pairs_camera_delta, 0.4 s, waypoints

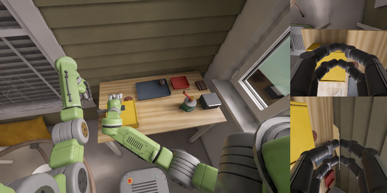R -170 13 736, -15 -42 90, -9 -90 -43, 0, tips 18 -5 146, 18 7 146, -18 7 147, -18 -5 146. L -358 5 777, 0 57 82, -17 -81 56, 0, tips 18 6 146, 18 -6 146, -18 -8 146, -18 5 146. Base. Camera 910, 1 -56 -83

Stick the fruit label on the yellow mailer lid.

R: position x=+11 y=+6 z=-13 rotation rx=+0.6 ry=-0.5 rz=+0.3 thumb thumb_x=+0 thumb_y=+4 thumb_z=-2 index index_x=+0 index_y=-8 index_z=-4 middle middle_x=+0 middle_y=-12 middle_z=-5 ring ring_x=+0 ring_y=+10 ring_z=-5 | L: position x=+11 y=+4 z=-15 rotation rx=+0.7 ry=-0.5 rz=+0.4 thumb thumb_x=+0 thumb_y=-2 thumb_z=-1 index index_x=+0 index_y=+3 index_z=-2 middle middle_x=+0 middle_y=+4 middle_z=-1 ring ring_x=+0 ring_y=-3 ring_z=-1 | base forward=+2 left=+2 turn_left=-0.1
